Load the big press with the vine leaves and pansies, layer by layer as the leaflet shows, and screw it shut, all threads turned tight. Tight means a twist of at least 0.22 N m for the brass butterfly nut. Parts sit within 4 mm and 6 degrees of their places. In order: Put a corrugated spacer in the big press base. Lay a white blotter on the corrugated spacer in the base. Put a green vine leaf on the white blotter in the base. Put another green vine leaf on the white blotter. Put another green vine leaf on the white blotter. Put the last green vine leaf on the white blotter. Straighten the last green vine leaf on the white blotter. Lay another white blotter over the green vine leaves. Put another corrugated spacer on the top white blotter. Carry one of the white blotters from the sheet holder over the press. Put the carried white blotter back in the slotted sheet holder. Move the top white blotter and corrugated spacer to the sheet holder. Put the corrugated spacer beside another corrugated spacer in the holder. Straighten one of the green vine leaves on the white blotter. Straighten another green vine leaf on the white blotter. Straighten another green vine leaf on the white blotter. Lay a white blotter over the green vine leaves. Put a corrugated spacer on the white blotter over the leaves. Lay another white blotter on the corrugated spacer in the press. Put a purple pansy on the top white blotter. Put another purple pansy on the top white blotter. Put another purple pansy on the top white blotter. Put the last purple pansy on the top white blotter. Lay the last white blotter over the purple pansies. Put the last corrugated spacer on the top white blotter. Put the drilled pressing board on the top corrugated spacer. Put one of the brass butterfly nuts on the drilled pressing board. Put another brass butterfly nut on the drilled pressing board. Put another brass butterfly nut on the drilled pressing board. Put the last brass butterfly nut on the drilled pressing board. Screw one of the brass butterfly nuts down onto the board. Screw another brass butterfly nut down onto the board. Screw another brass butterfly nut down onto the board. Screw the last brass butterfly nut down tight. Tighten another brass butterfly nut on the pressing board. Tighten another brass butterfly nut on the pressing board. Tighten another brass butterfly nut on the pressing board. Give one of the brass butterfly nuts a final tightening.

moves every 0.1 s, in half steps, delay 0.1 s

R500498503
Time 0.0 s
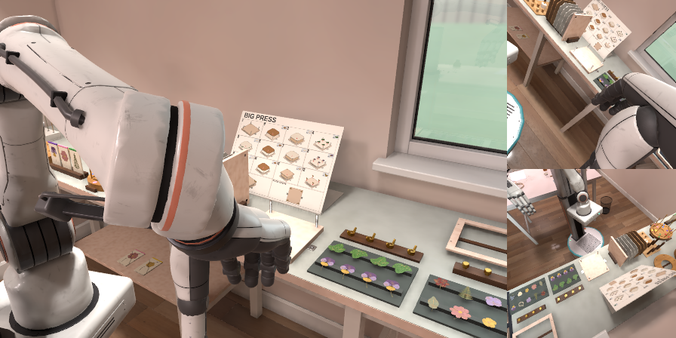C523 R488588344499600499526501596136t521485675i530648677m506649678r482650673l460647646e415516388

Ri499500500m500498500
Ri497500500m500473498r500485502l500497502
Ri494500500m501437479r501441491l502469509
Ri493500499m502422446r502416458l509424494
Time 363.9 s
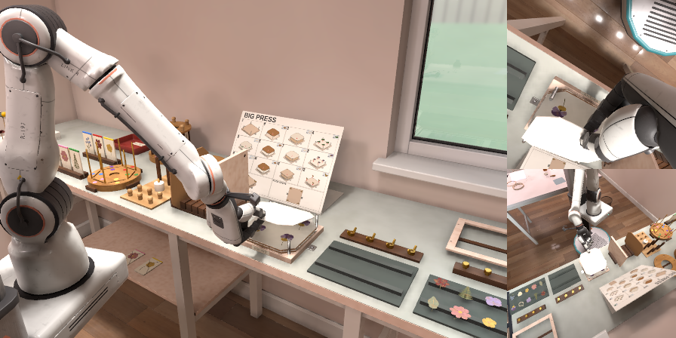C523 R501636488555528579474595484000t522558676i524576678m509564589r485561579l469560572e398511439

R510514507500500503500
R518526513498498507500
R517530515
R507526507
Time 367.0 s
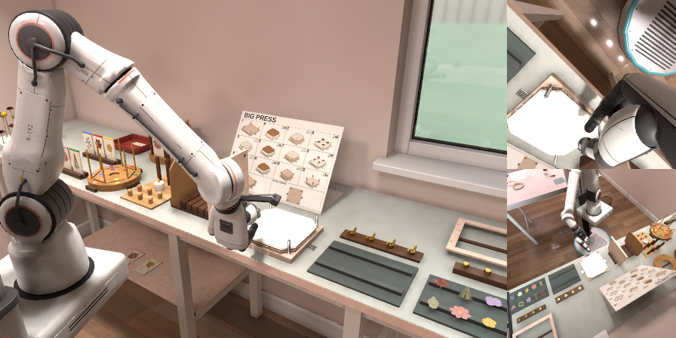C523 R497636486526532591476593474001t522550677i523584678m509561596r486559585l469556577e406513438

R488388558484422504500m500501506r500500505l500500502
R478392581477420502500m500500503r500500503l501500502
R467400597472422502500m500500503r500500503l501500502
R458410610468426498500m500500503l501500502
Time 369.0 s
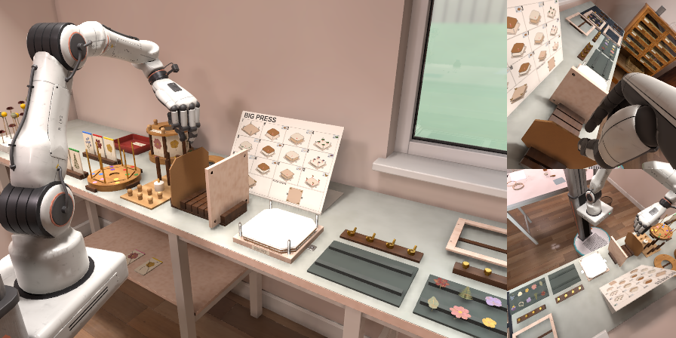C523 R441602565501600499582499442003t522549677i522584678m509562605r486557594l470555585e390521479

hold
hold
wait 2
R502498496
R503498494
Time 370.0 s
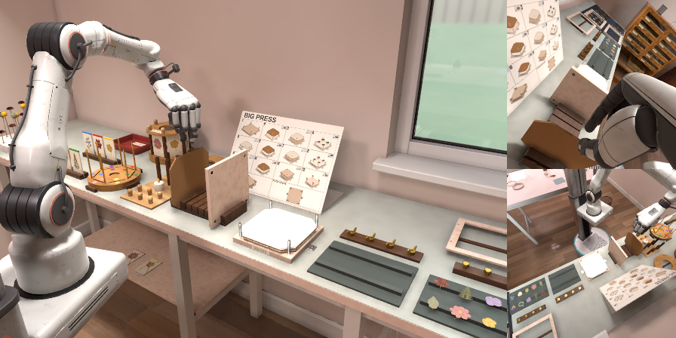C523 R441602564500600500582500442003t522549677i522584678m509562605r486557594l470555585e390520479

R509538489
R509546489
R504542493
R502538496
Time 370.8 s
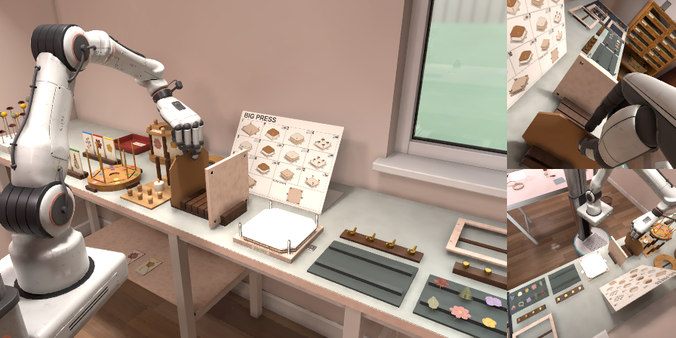C523 R443617563500600500582500442003t522549677i522584678m509562605r486557594l470555585e391522481

hold
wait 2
Rt499505500i500495500
hold
Rt500505500i501494500
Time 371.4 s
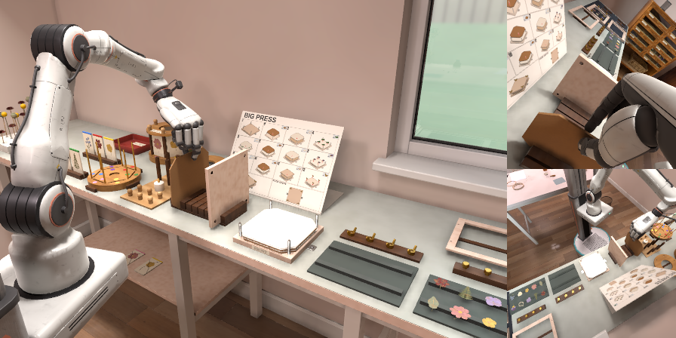C523 R443616563500600500582500442000t521551677i522582678m509562605r486557594l470555585e391522481

Rt500499500i501494500
Rt500499500i501494500
Rt500503499i500498499
R499488499t501508498i501496498m500500498r500500498l500500498
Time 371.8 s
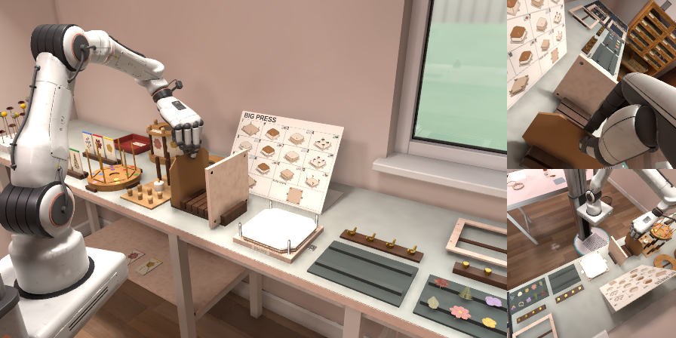C523 R443616563500600500582500443000t521552677i523576679m509562605r486557594l470555585e391522481

R494466500t501512496i501492496m500499495r500500496l501501496
R493444501t501512496i502489495r500500496
R494428503i502489496m500500495r500500496l501501496
R497412503m500500496r500500496l501501497
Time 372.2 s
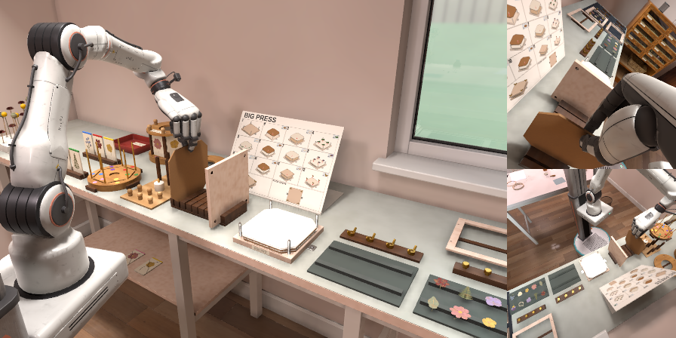C523 R442608563500600500582500442000t521555676i523575677m509561600r486557590l470556581e390521479

R500388500m500500496r500500496l501501497
R500372497m500500496r500501496l500501497
R500364497m500500496r500501496l500501497
R506368495501502501500m500500496r500501496l500501497
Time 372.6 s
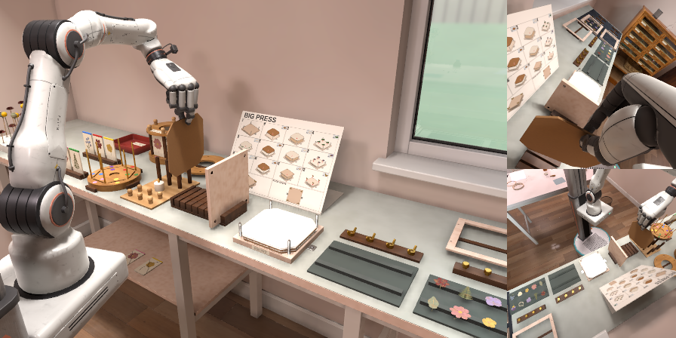C523 R441583563500600500582500442000t521555676i524575678m509562595r486557585l470558577e389519476

R516372485504504502500m500500496r500501496l500501497
R544406459513512505500
R579462423525526506500m500501497r499502498l500501498
R604508397532534508500
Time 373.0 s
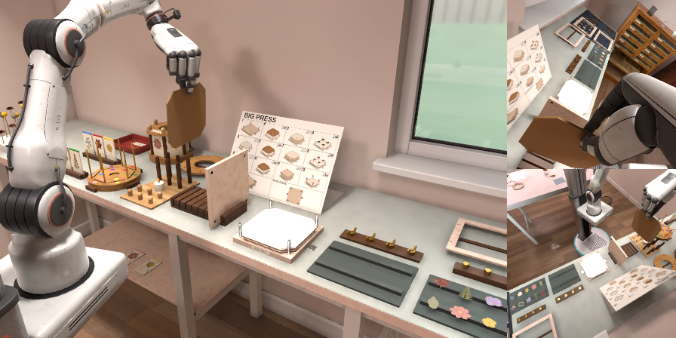C523 R445561560499600505579504439000t521555676i524575678m509562591r486558581l469559573e391518475

R607524392535536508500
R607526392535538508500m500501499r500502499
R607526392534540507500
R608526393535540505500
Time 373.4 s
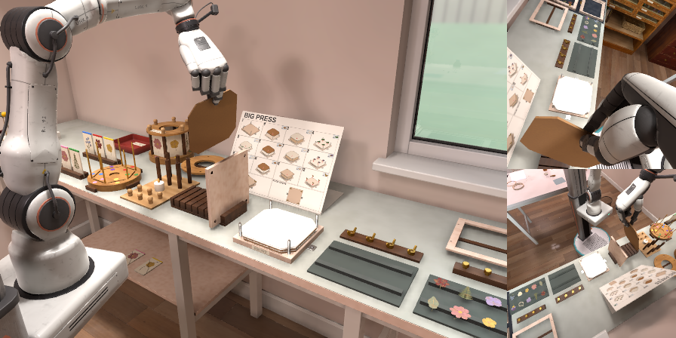C523 R471565537496594534557530424000t521555676i524575678m509563589r486560580l469559572e392512455

R607526394535538505500
R602530393535538505500
R598536394537542507500
R583552398541546508500
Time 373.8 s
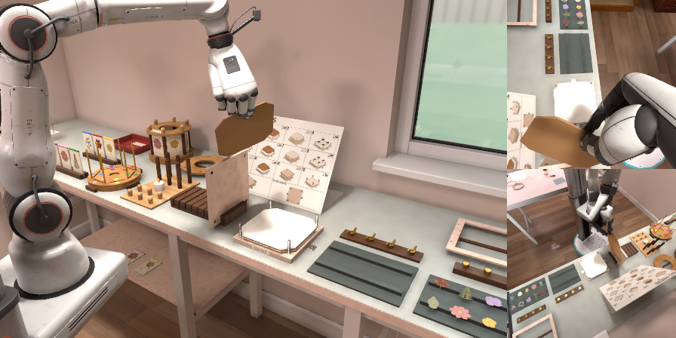C523 R494571516504581558533554423000t521555676i524575678m509564589r486561580l469559572e391511445

R555574407544550508500
R524598420548554510500
R495614433548554510500
R476618445548552510500
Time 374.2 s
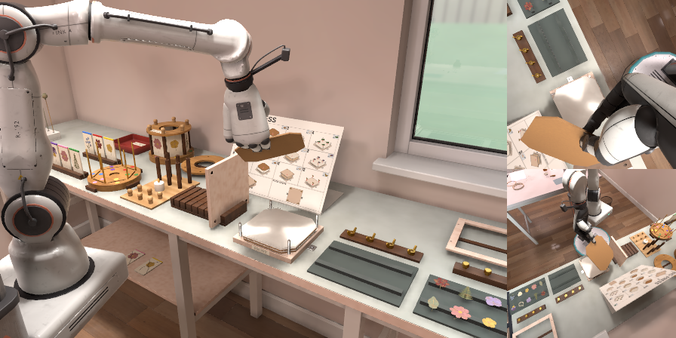C523 R506587499523558578501580440000t521555676i524575678m509564589r486561580l469559572e388510440

R469616452545550510500
R472616458539546510500
R477612467534538510500
R482614475524530508500
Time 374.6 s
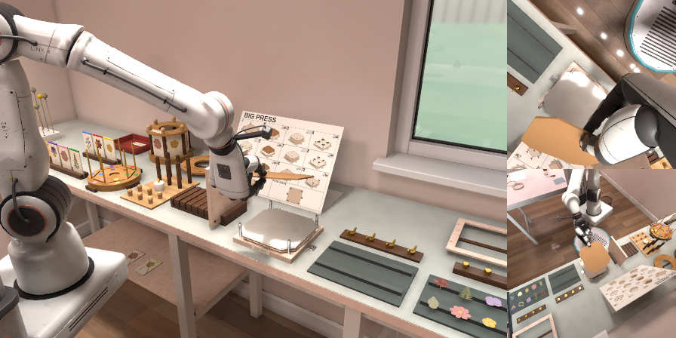C523 R502610490547534582480594473000t521555676i524575678m509564589r486561580l469559572e382510438

R488614484513518505500
R493598493504508502500
R497574494
R497548497499502501500
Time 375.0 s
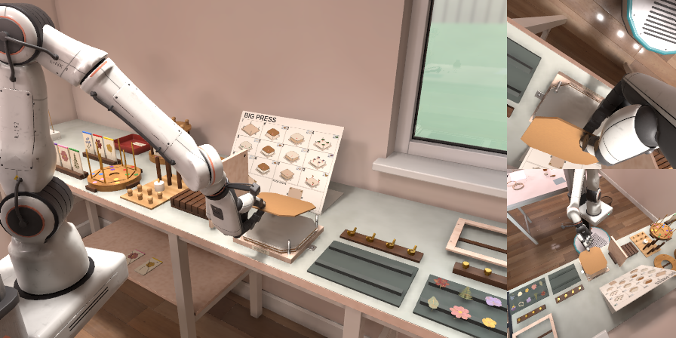C523 R501630487555527579475596485000t521555676i524575678m509564589r486561580l469559572e393511438

R496522498
R497506500
hold
hold
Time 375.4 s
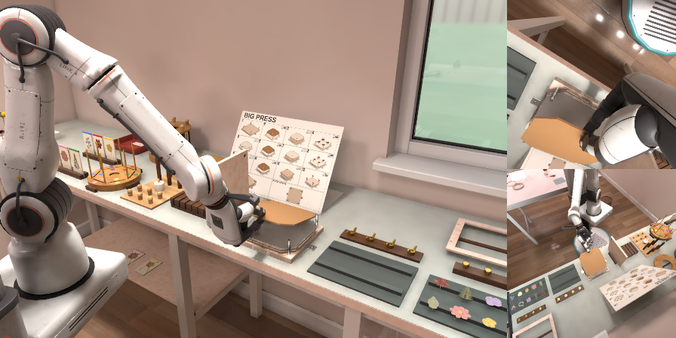C523 R501636487555527579475596485000t521555676i524575678m509564589r486561580l469559572e398511439

Rt502511497
hold
R497500503
hold
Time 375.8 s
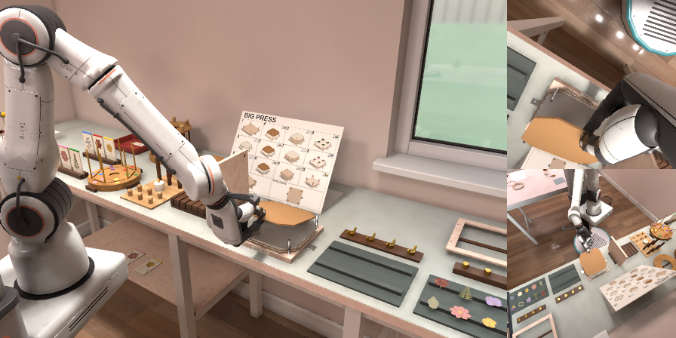C523 R501636487555528579474595485000t521555676i524575678m509564589r486561580l469559572e398511439

hold
hold
R508512509500498503500
R515526516498496504500
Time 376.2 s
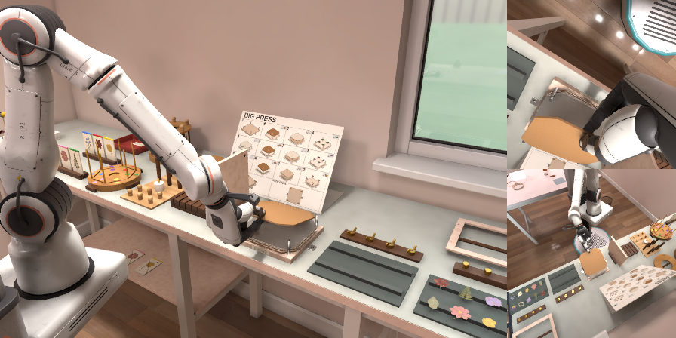C523 R501637487555528579474595484000t521555676i524575678m509564589r486561580l469559572e398511439

R514532515
R507528507
R499526499
R495526494
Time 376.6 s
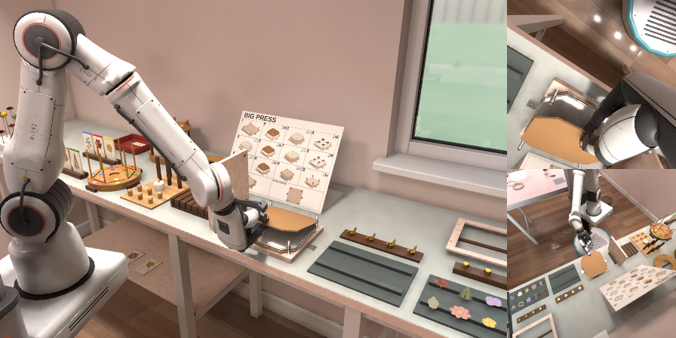C523 R503643490553529580473595483000t521555676i524575678m509564589r486561580l469559572e406513440

R495526494
R495526494
R496516496
R497506500499500501500
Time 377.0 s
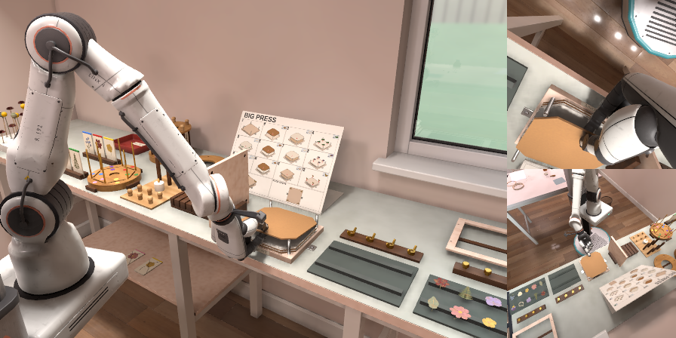C523 R502649489553529580473595483000t521556676i524576678m509564589r486561580l469559572e411515440

R499500501
hold
Rt502508497i501492497
R497498497t500503499i500497499
R495498494t500499500i500501500
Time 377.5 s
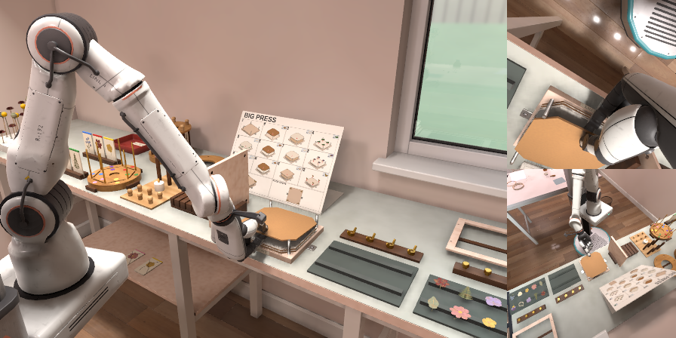C523 R502650489553530579472595483000t521556676i524576678m509564589r486561580l469559572e411515440

R489500488t500499500i500501500
R486500483t500498500i500502500
R484498480t501498500i500502500
R484494477t500496500i499506500m500499502r500499502l500499502
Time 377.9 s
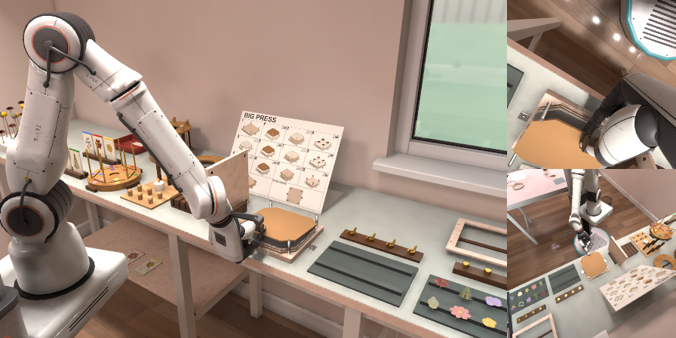C523 R501650487553530579472595483000t521554676i524577678m509564589r486561580l469559572e410515440

R481482477m500500503r500500505
R482466478499498499500t500497500m500498510r500498505l501497507
R491450484494486500500i499502500m500499506r500495506l501499504
R499442490489472500500m499499510r500496506l501498507
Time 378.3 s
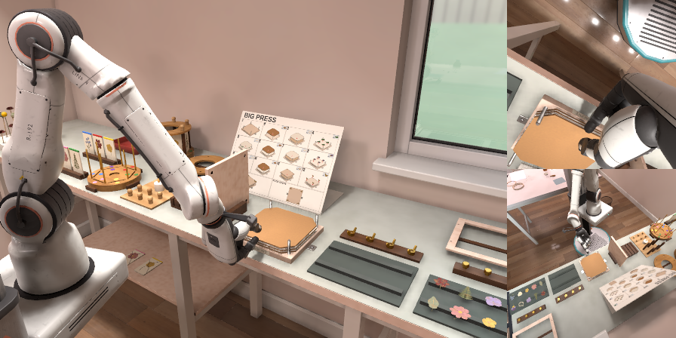C523 R497646481553530580473595483002t521550676i523583678m509563593r486560584l469558575e404513438

R507442496483460499500m499500507r500498505l501499506
R511444503480450499500m499500507
R515446505479448501500r500500503
R514450506482450501500m500500502l500500501
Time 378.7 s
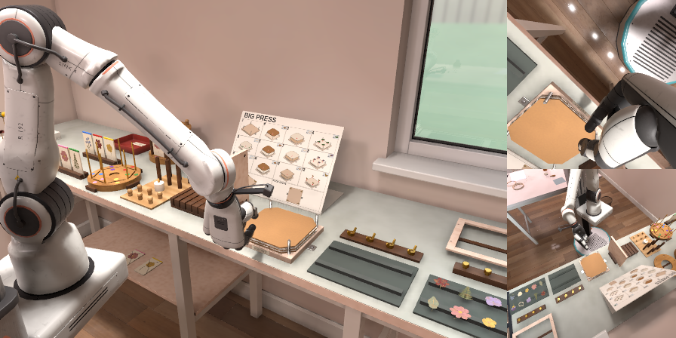C523 R496634480530539587480592465002t521549676i522584678m509562604r486556591l470556583e399512438

R511460506484460501500r500501502
R508472506489472500500r500501502
R504484504494484500500
hold
